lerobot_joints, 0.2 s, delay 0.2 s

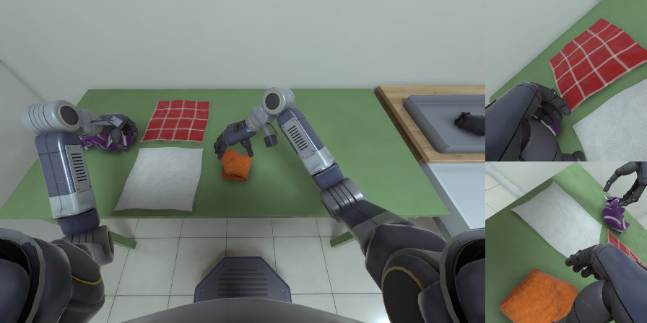R joints 8 47 -40 78 62 -91 -51, 480 24 893, 0 1 -100, -5 100 1, 92, tips 15 -6 125, 21 102 125, 4 101 126, -13 99 122, -27 98 105. L joints 54 39 -32 98 32 -93 -8, 508 375 932, 0 0 -100, -100 0 0, 52, tips 15 -14 124, 21 -80 125, 4 -80 125, -13 -81 122, -27 -83 109. Torso joints 561. Base. Head 0 56. Camera 105 1 1410, 56 0 -83, 0 -100 0
{"right_j1.pos": 8.5, "right_j2.pos": 46.5, "right_j3.pos": -39.9, "right_j4.pos": 77.7, "right_j5.pos": 61.8, "right_j6.pos": -91.0, "right_j7.pos": -51.2, "right_grip.pos": 96, "right_thumb_x.pos": 15.0, "right_thumb_y.pos": -5.8, "right_thumb_z.pos": 124.8, "right_index_x.pos": 21.4, "right_index_y.pos": 102.0, "right_index_z.pos": 125.4, "right_middle_x.pos": 3.8, "right_middle_y.pos": 101.2, "right_middle_z.pos": 125.6, "right_ring_x.pos": -12.8, "right_ring_y.pos": 98.9, "right_ring_z.pos": 121.9, "right_little_x.pos": -27.3, "right_little_y.pos": 98.5, "right_little_z.pos": 105.4, "left_j1.pos": 53.9, "left_j2.pos": 38.5, "left_j3.pos": -32.3, "left_j4.pos": 98.2, "left_j5.pos": 32.2, "left_j6.pos": -92.9, "left_j7.pos": -8.4, "left_grip.pos": 54, "left_thumb_x.pos": 15.1, "left_thumb_y.pos": -13.6, "left_thumb_z.pos": 124.0, "left_index_x.pos": 21.1, "left_index_y.pos": -80.4, "left_index_z.pos": 125.1, "left_middle_x.pos": 3.7, "left_middle_y.pos": -80.3, "left_middle_z.pos": 125.2, "left_ring_x.pos": -12.6, "left_ring_y.pos": -80.6, "left_ring_z.pos": 121.6, "left_little_x.pos": -27.3, "left_little_y.pos": -82.8, "left_little_z.pos": 109.5, "t1.pos": 561.5, "forward.pos": 0.0, "left.pos": 0.0, "turn_left.pos": 0.0, "pan.pos": -0.1, "tilt.pos": 56.0}

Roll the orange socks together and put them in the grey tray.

{"right_j1.pos": 8.6, "right_j2.pos": 43.9, "right_j3.pos": -40.4, "right_j4.pos": 77.4, "right_j5.pos": 60.0, "right_j6.pos": -88.2, "right_j7.pos": -51.6, "right_grip.pos": 100, "right_thumb_x.pos": 15.0, "right_thumb_y.pos": -12.6, "right_thumb_z.pos": 123.0, "right_index_x.pos": 21.4, "right_index_y.pos": 106.0, "right_index_z.pos": 124.4, "right_middle_x.pos": 3.9, "right_middle_y.pos": 106.6, "right_middle_z.pos": 124.6, "right_ring_x.pos": -12.8, "right_ring_y.pos": 106.9, "right_ring_z.pos": 121.8, "right_little_x.pos": -28.3, "right_little_y.pos": 104.5, "right_little_z.pos": 102.4, "left_j1.pos": 53.9, "left_j2.pos": 38.6, "left_j3.pos": -32.3, "left_j4.pos": 98.2, "left_j5.pos": 32.2, "left_j6.pos": -92.9, "left_j7.pos": -8.4, "left_grip.pos": 54, "left_thumb_x.pos": 15.2, "left_thumb_y.pos": -13.1, "left_thumb_z.pos": 123.7, "left_index_x.pos": 21.1, "left_index_y.pos": -81.4, "left_index_z.pos": 124.5, "left_middle_x.pos": 3.7, "left_middle_y.pos": -80.7, "left_middle_z.pos": 124.6, "left_ring_x.pos": -12.7, "left_ring_y.pos": -80.8, "left_ring_z.pos": 121.1, "left_little_x.pos": -27.2, "left_little_y.pos": -83.0, "left_little_z.pos": 109.4, "t1.pos": 561.5, "forward.pos": 0.0, "left.pos": 0.0, "turn_left.pos": 0.0, "pan.pos": -0.1, "tilt.pos": 56.0}
